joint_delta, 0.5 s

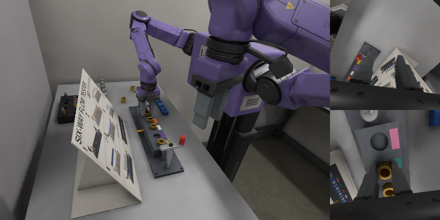R joints 110 37 62 127 -63 -81 23, 362 -95 69, 0 0 -100, -100 9 0, 27. L joints 157 70 51 112 -12 -134 17, 400 331 330, 0 0 -100, 95 31 0, 41. Torso joints 763. Base. Camera 631 573 534, -40 -75 -53, -90 42 10

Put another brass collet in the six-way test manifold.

R497497497500491504502514 B500500500
